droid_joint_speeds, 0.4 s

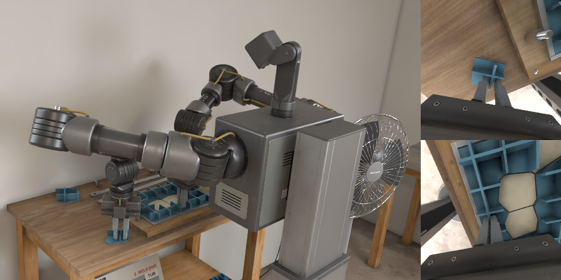R joints 104 -12 -110 108 -65 6 119, 370 56 41, 1 0 -100, 100 -1 1, 3. L joints 105 49 -123 140 -69 -10 -45, 350 313 22, 0 0 -100, -66 -75 0, 17. Torso joints 710. Base. Camera -739 1078 808, 66 -67 -33, -69 -72 8

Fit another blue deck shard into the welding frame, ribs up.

[0.00, 0.01, 0.01, 0.02, 0.00, -0.01, 0.01, 0.85, 0.01, 0.00, 0.00, 0.00, 0.00, 0.01, 0.00, 1.00, 0.000, 0.000, 0.000, 0.000]
